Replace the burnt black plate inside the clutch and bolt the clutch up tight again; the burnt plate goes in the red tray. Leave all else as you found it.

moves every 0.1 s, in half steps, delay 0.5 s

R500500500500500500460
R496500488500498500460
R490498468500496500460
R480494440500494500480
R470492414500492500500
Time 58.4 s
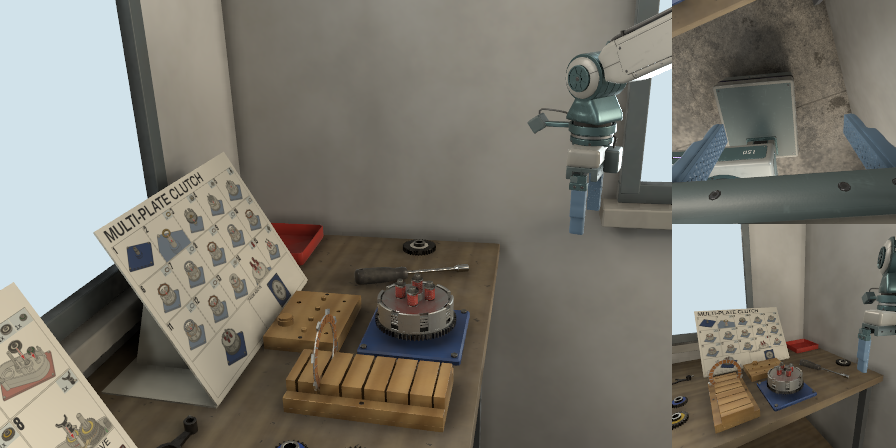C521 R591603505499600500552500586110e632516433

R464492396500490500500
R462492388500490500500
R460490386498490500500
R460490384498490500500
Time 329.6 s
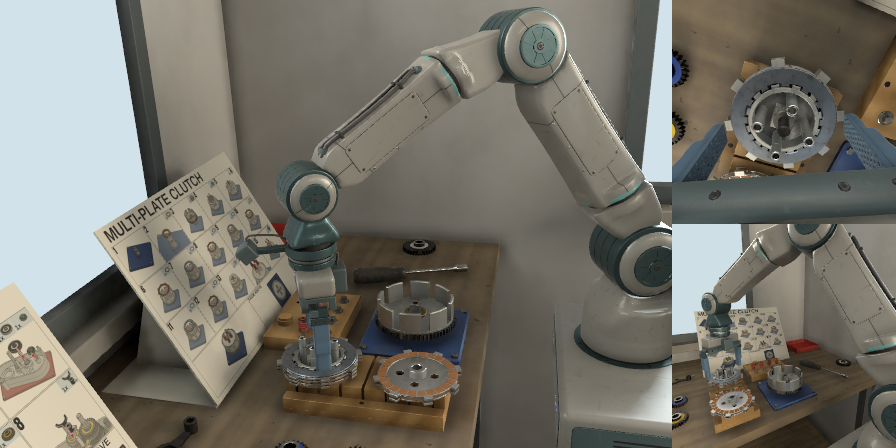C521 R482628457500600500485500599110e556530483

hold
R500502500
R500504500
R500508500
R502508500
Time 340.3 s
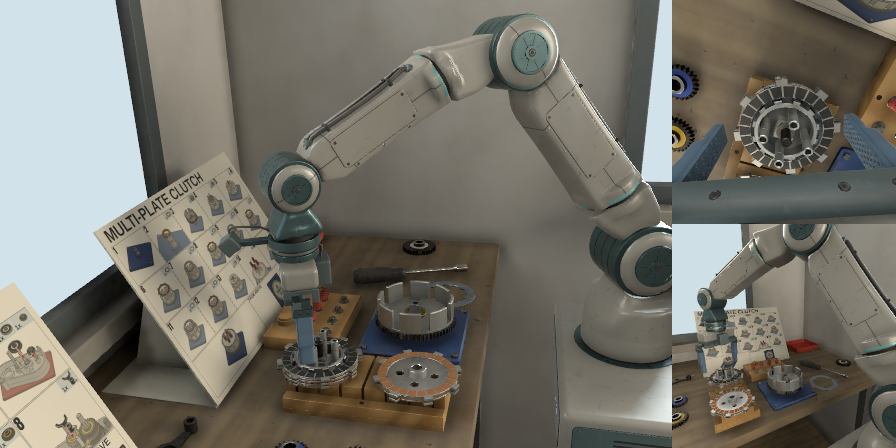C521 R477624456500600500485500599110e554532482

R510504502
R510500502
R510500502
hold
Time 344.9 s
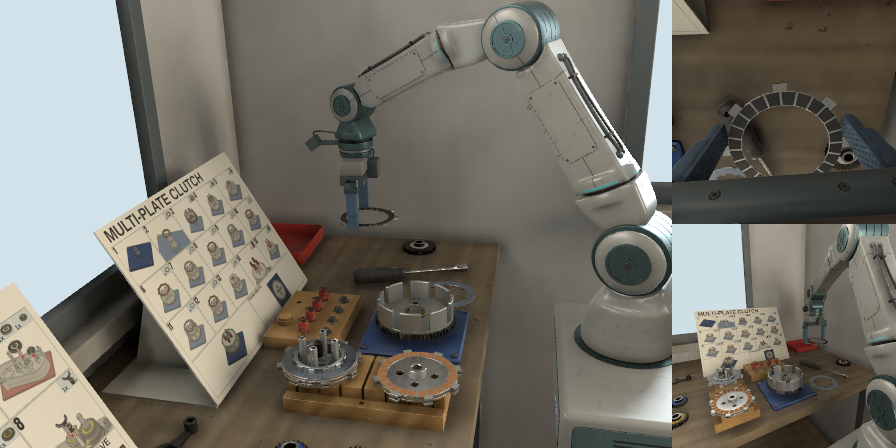C521 R500620571499600500522500598107e565531520

R382520530506500516500
R400520524504500516500
R434524512504500512500
R466526504502500508500
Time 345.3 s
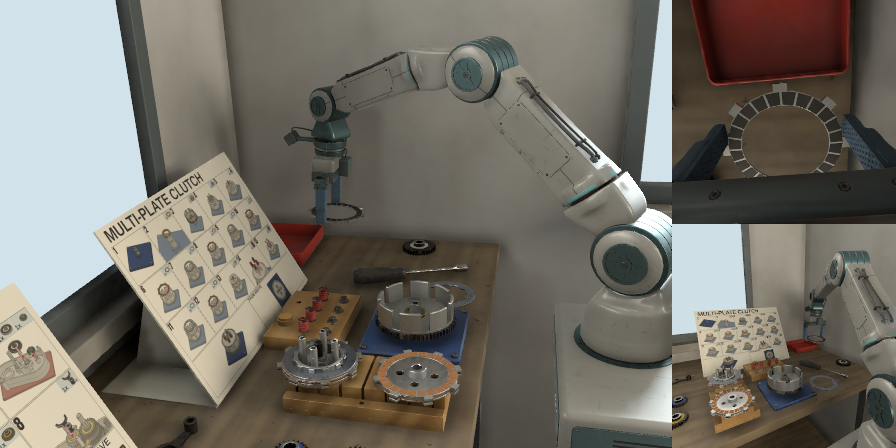C521 R481623590490599502526500597107e552546533

R486514498
hold
hold
hold
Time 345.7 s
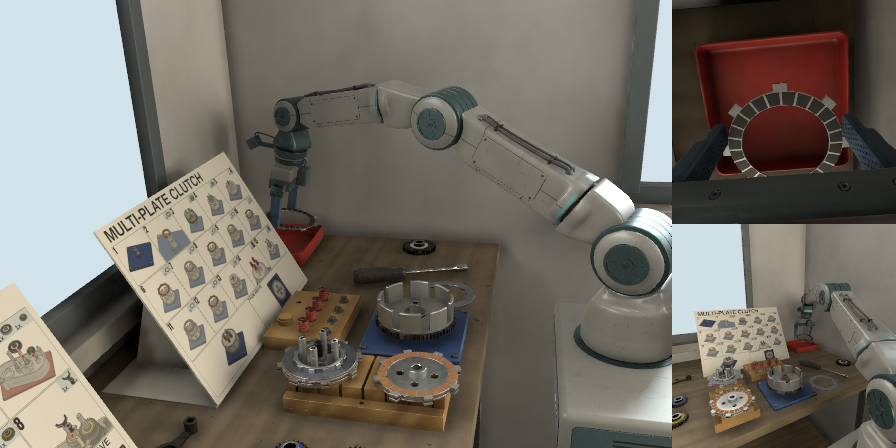C521 R456628597479598506525500597107e539568540

hold
R500500500
R496502498
R492508494500500498500
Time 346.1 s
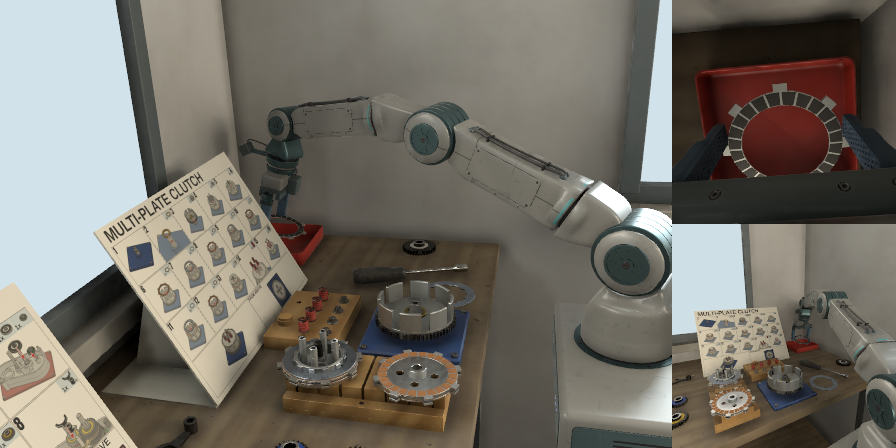C521 R452631597476597506526500597107e537572541

R490518492
R494530496500498498500
R500534498
R500528500
R500514500
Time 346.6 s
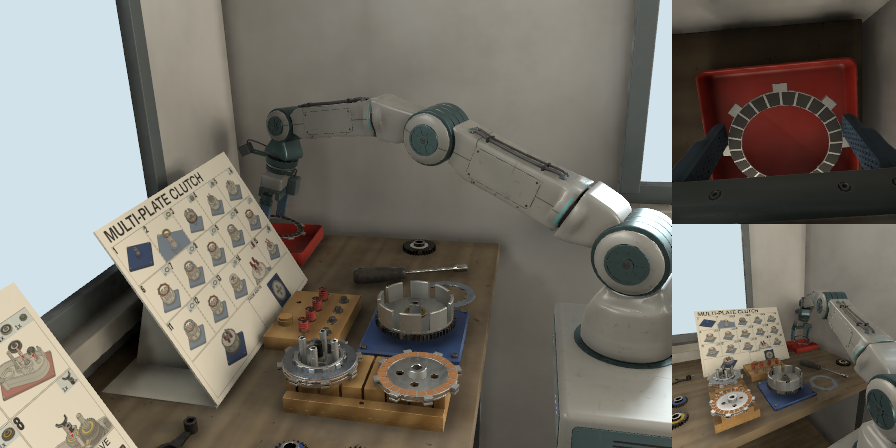C521 R451632597476597506526500597107e537573541

hold
hold
hold
hold
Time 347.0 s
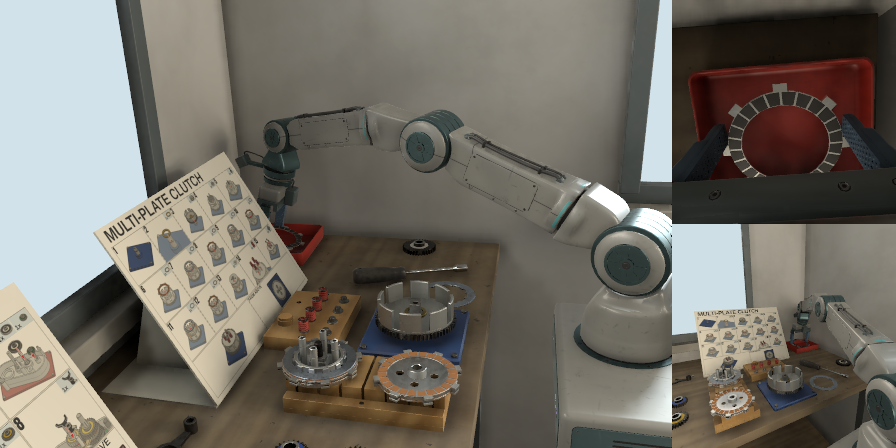C521 R450638596477597506525500597107e535576541

R500500500
R500504500
R500508500
R500510500
R502510500
R502512500
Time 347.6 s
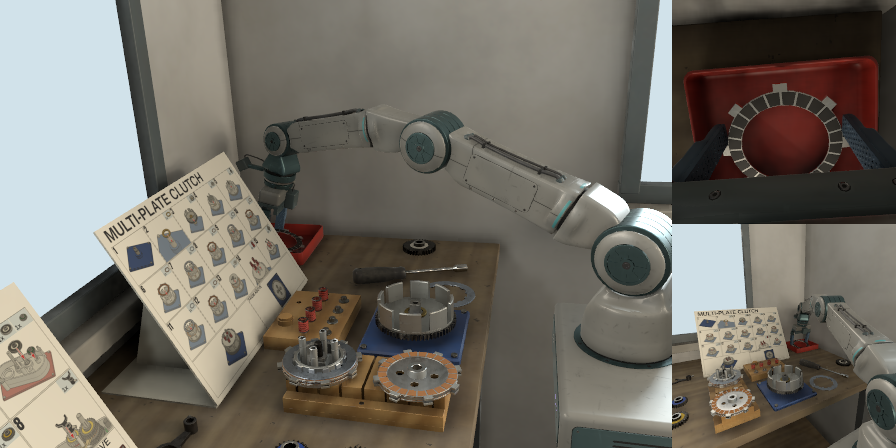C521 R450639596477597506525500597107e535576541

R500510500
R500510500
R500510500
R500510500
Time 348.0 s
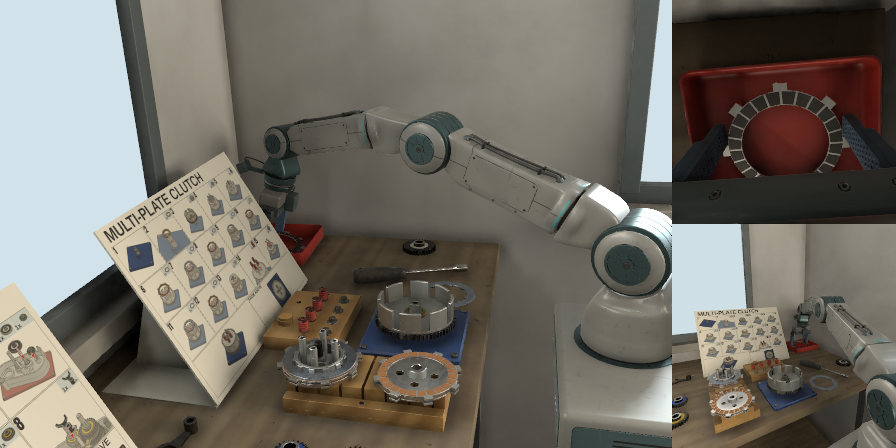C521 R450641596477597506525500597107e535576541

R500510500
R500500500
hold
hold
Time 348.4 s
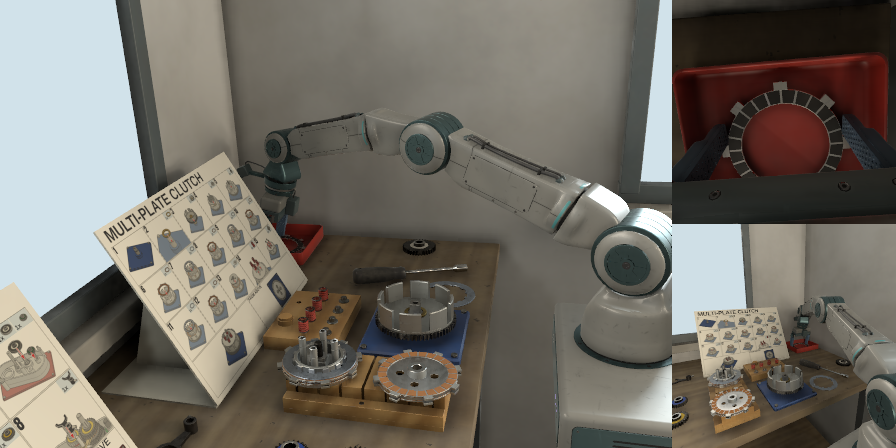C521 R450643596477597506525500597107e535577541

hold
hold
hold
R500500500500500500510
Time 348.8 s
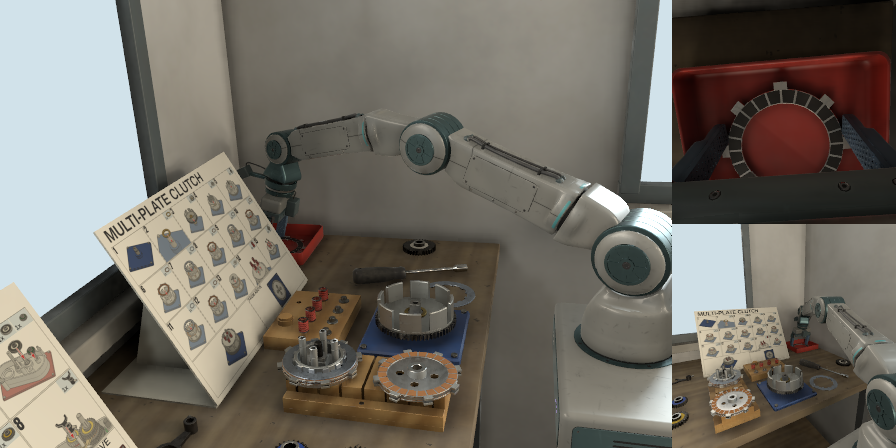C521 R450644596477597506525500597107e535577542

hold
hold
hold
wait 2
R498496500
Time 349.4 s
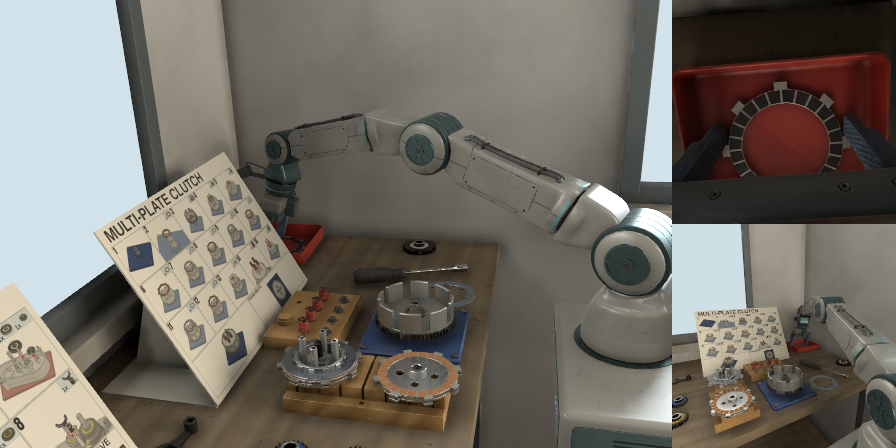C521 R450644596477597506525500597110e535577542

R494490500
R496472500
R500452500
R516438496500500496500
R534440492498500494500
R562454482496500492500
R588470474496500490500
R608478468498500488500
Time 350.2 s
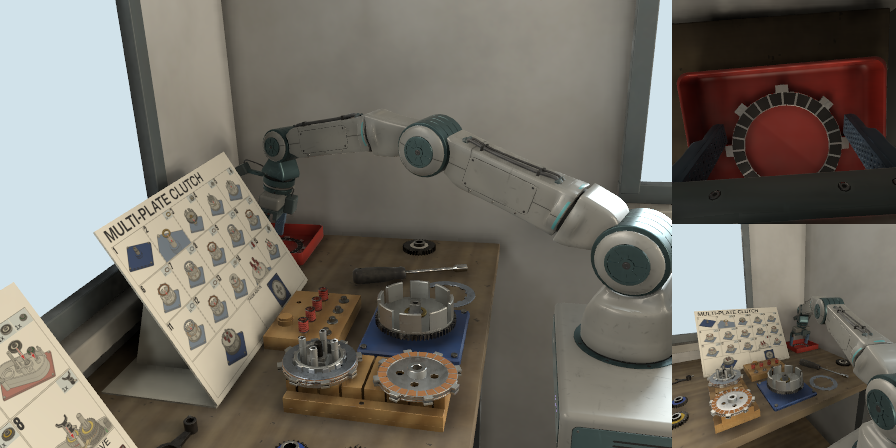C521 R450641596477597506525500597110e534577542

R620478464496500486500
R628476460496500486500
R628476456496500486500
R620478440496498486500
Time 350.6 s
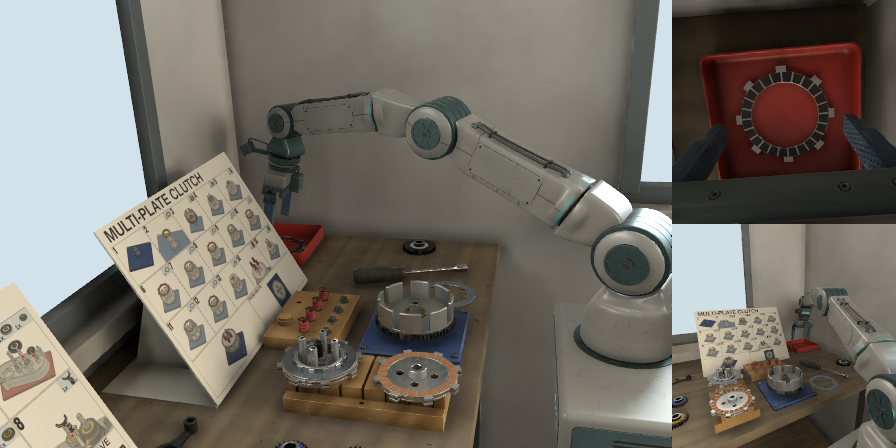C521 R457629594481598505525500597110e539566539

R606480422496496486500
R582484400496494490500
R558488382498492492500
R532494370498490494500
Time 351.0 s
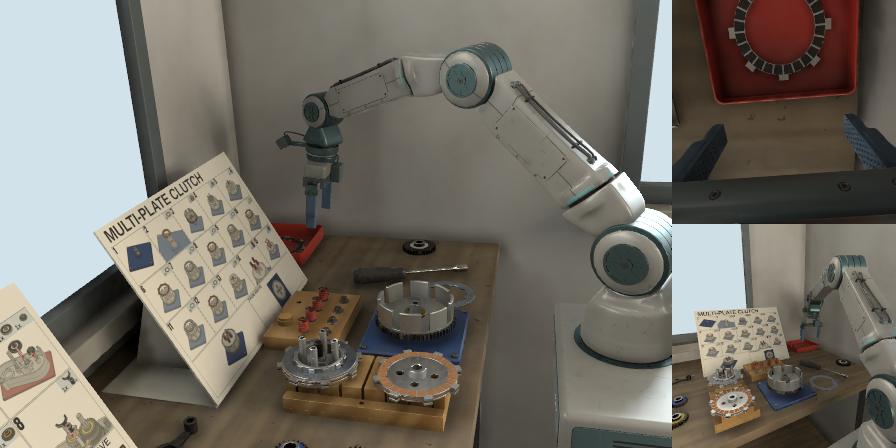C521 R482625587489599503525500597110e554544531

R512498364498490496500
R502500364498490498500
R498498362500488500500
R498498364500488500500
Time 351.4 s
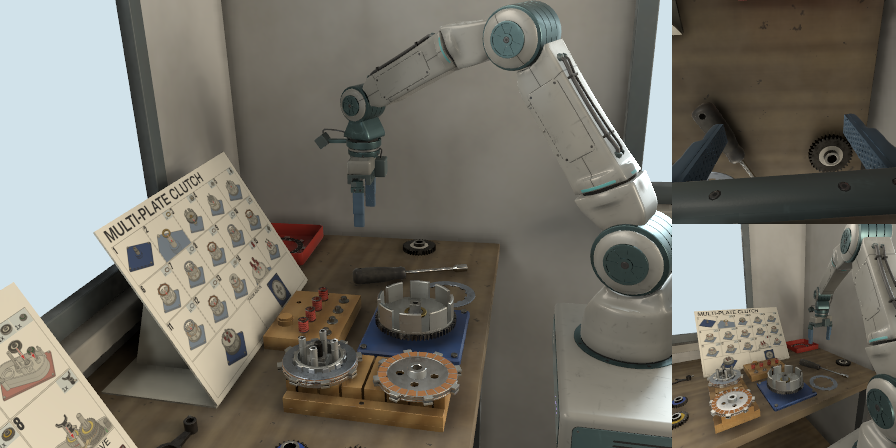C521 R507620568498600501522500598110e572526515

R500500364498490500500
R500500364498490500500
R500500364500488500500
R498500364500488498500
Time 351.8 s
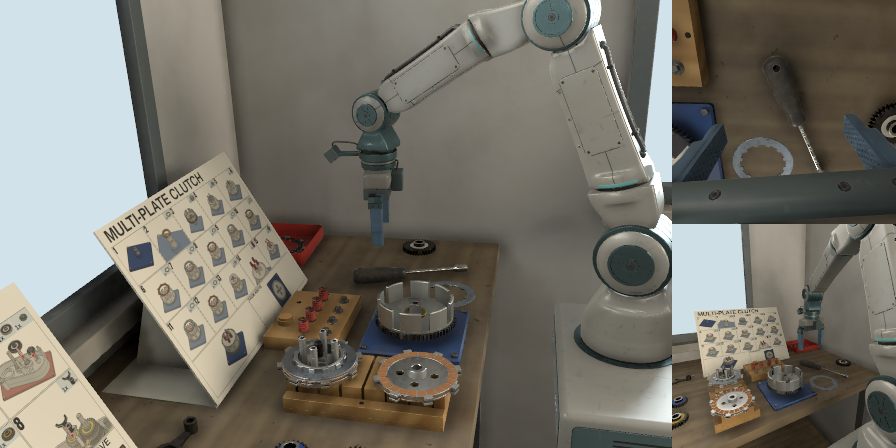C521 R510620543500600500515500599110e578521505

R498500364498490498500
R500500366498490500500
R500500366498488500500
R500500366498488500500
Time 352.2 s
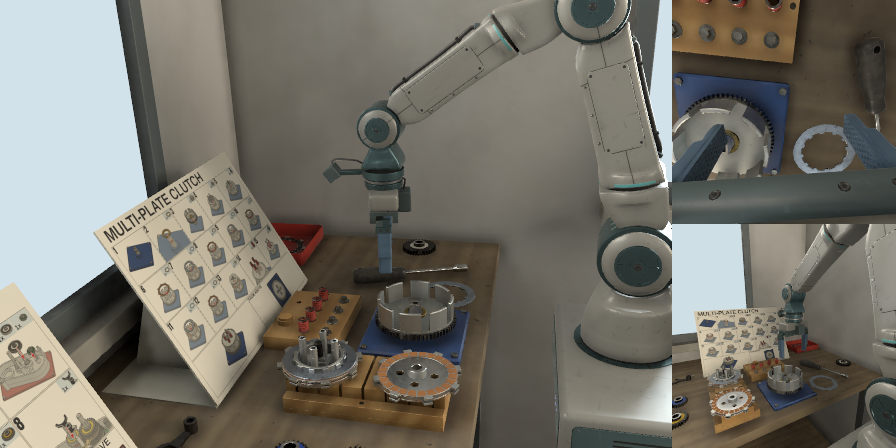C521 R510620513499600500507500600110e585518496

R498500366500490500500
R500510382500490500500
R500526404498490500500
R500536440498492500500
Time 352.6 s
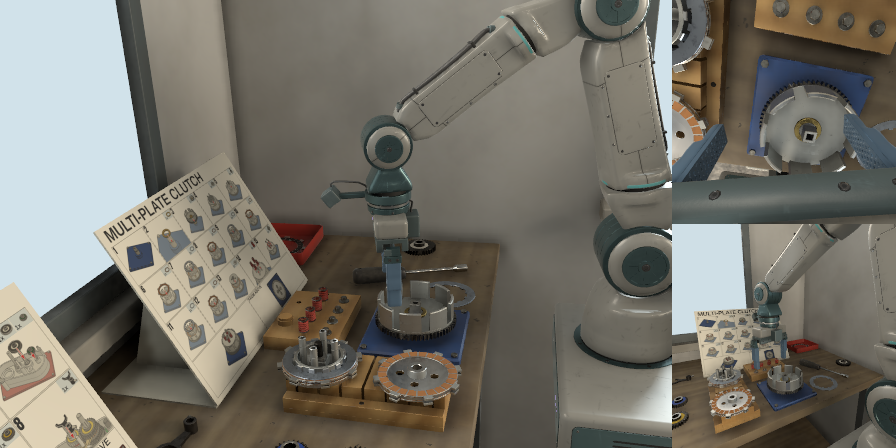C521 R511620483500600501499499600110e587518490

R500536472498494500500
R500526492
R500512500
hold
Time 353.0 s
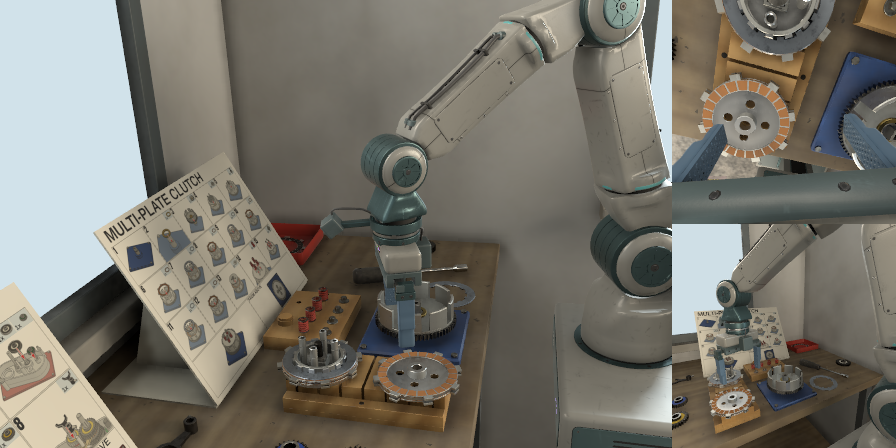C521 R512621455500600501490499600110e581519485

hold
hold
R498502500
R494510494
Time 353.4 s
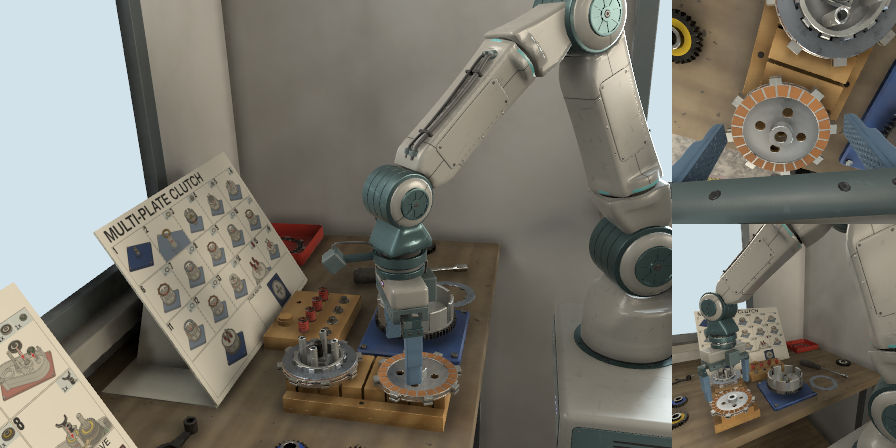C521 R512628447500600500486500599110e575521483

R488518490
R492526492
R498528498
R504518502
R508506502
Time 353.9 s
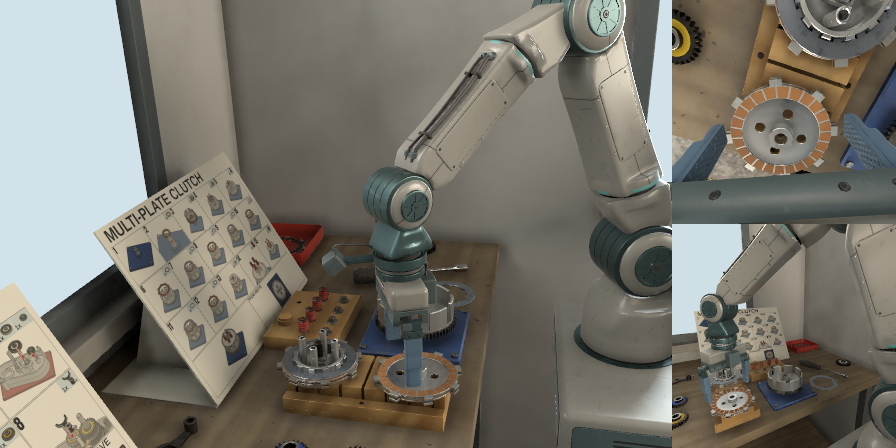C521 R512628447500600500486500599110e575521483

R510500500
R510500500
R506500500
hold
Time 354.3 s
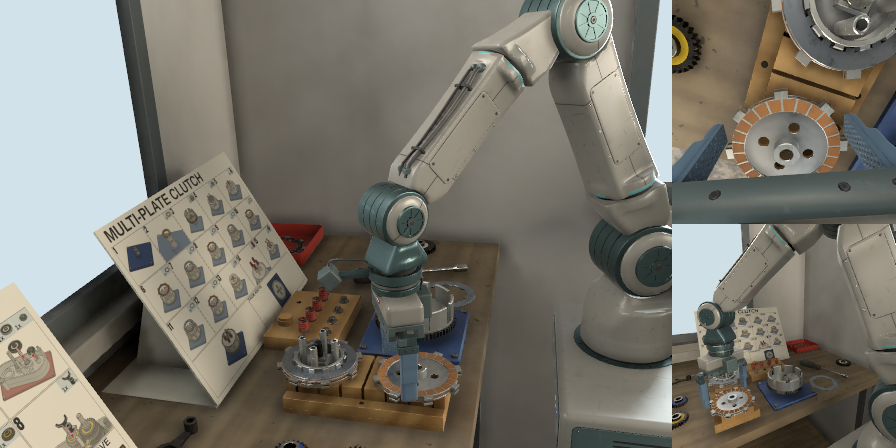C521 R510633446500600500486500599110e571523482

hold
R500500502500500500494
hold
hold
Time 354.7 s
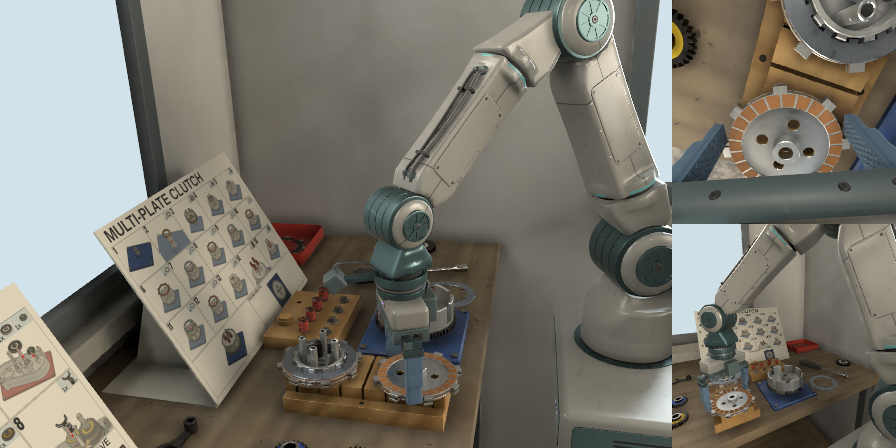C521 R512634446500600500486500599110e571522482

R500500500500500500494
hold
hold
R500486500
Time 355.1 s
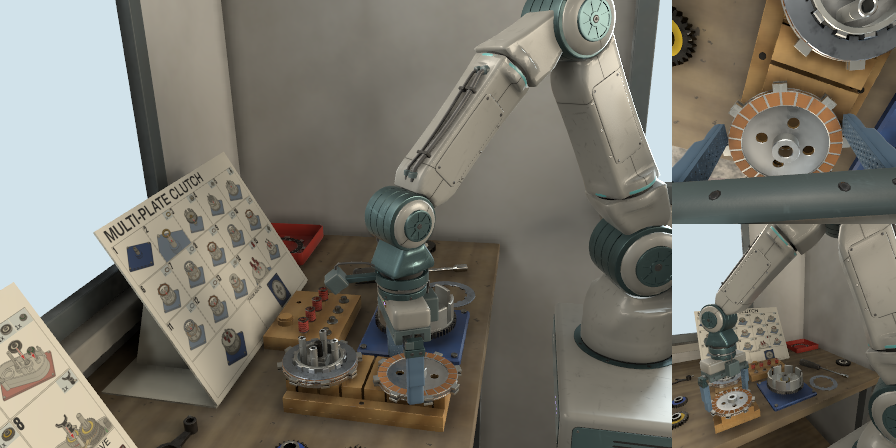C521 R512634446500600500486500599108e572522482

R498470500
R484452504
R464446512
R432456522
R408470530
R396480534500498500500
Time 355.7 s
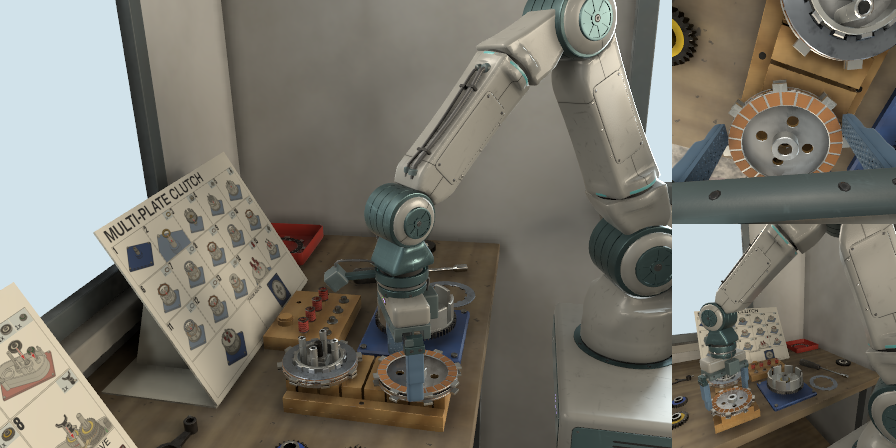C521 R512632446500600500486500599107e572522482

R398484534
R414496528
R436508522
R464518512
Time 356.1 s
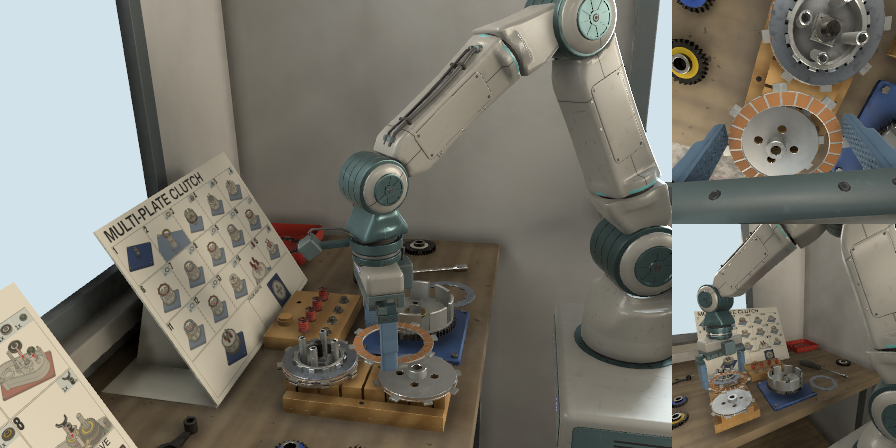C521 R501622449500600500486500599107e572522483

R486522506
R496516500
hold
hold
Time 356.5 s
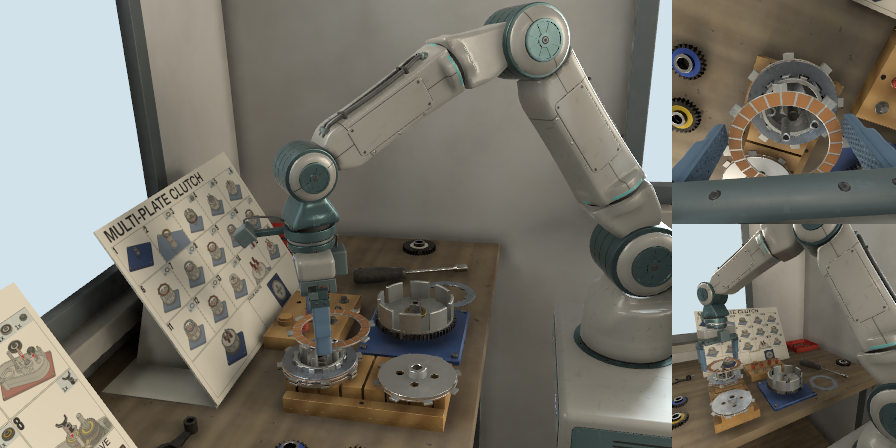C521 R481620455501600500485500599107e558529485

hold
hold
hold
R500500502
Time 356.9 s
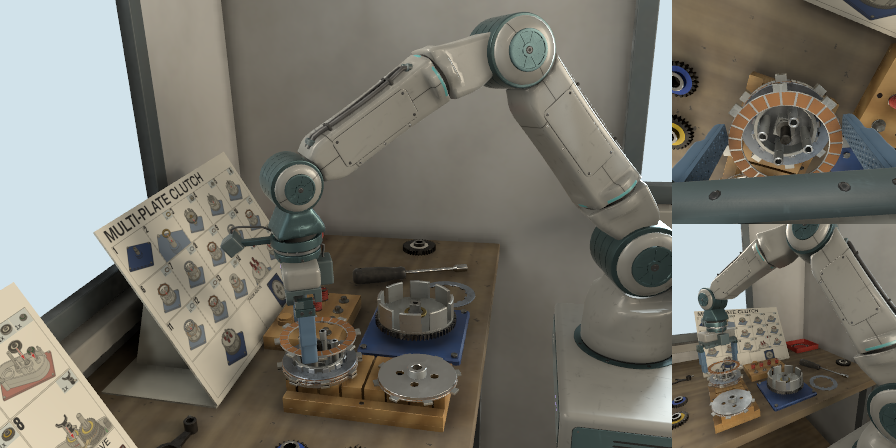C521 R478623456500600500485500599107e554532485

R500502502
R500506502
R502510500
R502510500
R500510500
R500510500
R500512500
R500512500
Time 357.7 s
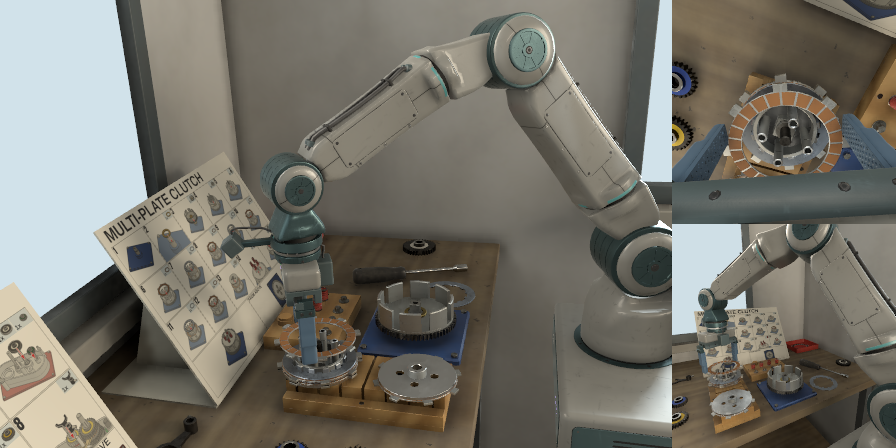C521 R478624456500600500485500599107e553532485

R500512500
R500510500
R500510500
R500512500
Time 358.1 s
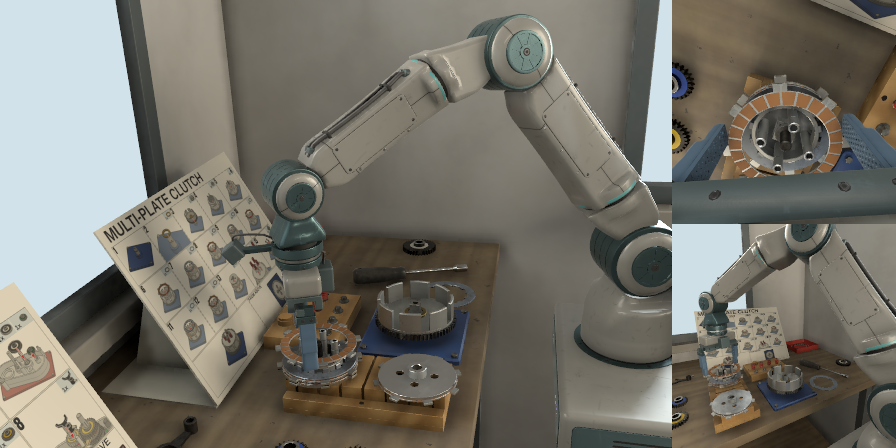C521 R478626456500600500485500599107e553532485

R500512500
R500510500
R502510502
hold
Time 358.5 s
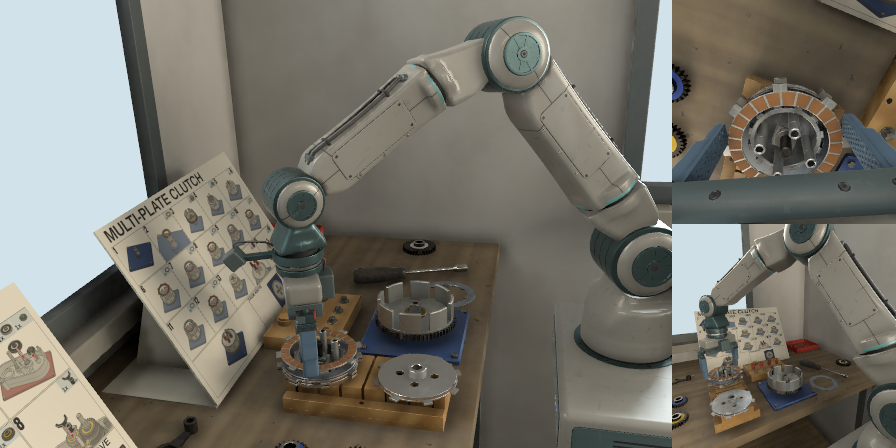C521 R478629456500600500485500599107e552533485

R500500500
hold
hold
hold
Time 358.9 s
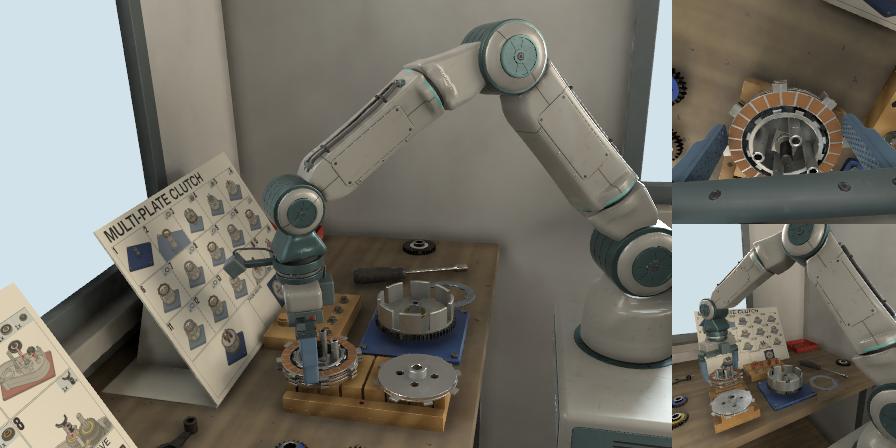C521 R478632456500600500485500599107e551534485

hold
hold
R502498500500496502500
R502496500500492502500
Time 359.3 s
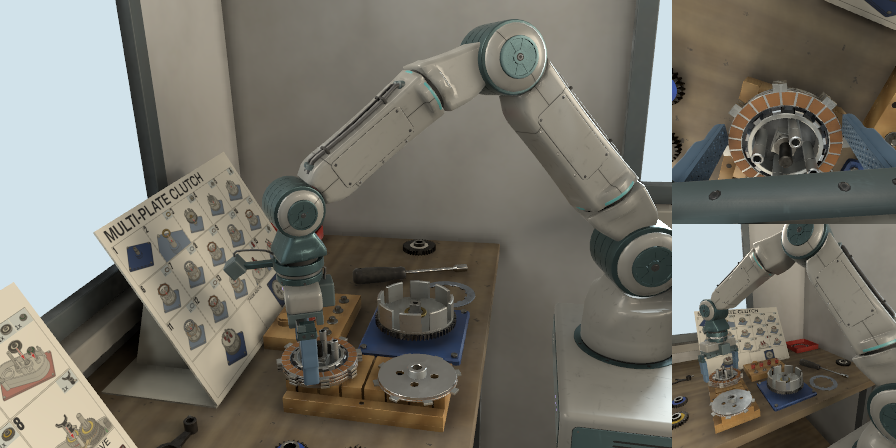C521 R478632456500600500485500599107e551534485

hold
R500500500
R500504500
hold
R500502500
hold
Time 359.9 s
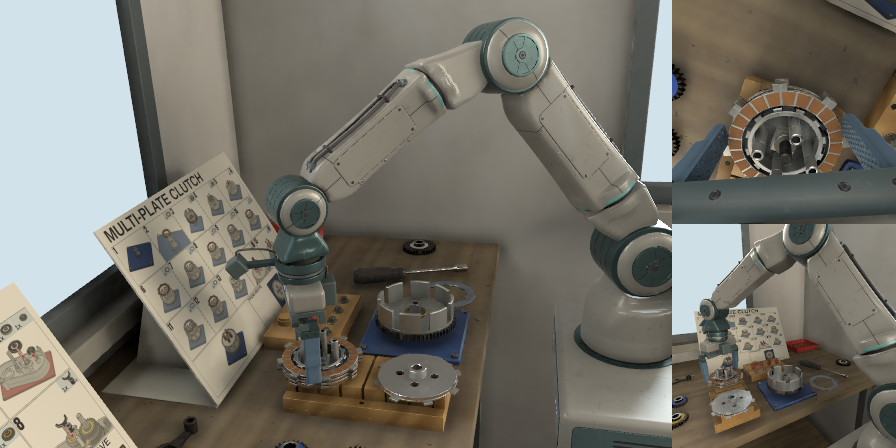C521 R478631456499600500482500598107e551533485

hold
R500500502500506498500
R500496502500512498500
R500496502500510500500
hold
R500502500
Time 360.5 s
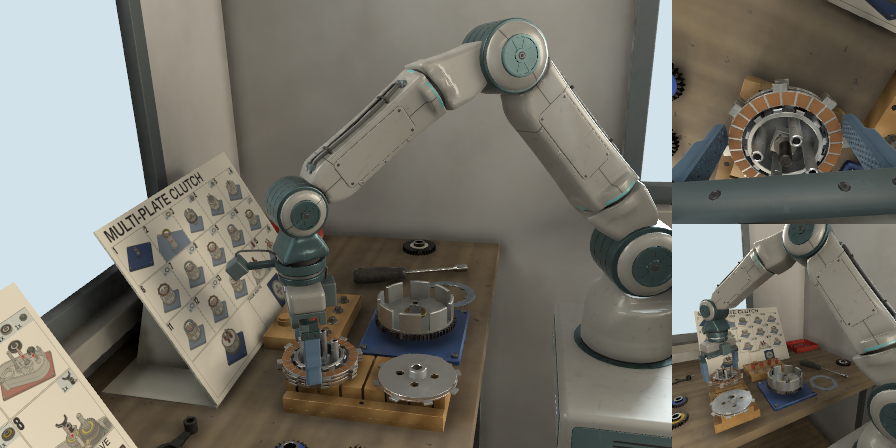C521 R478632456499600500482500598107e551533485

R498504500
R500504500
hold
hold
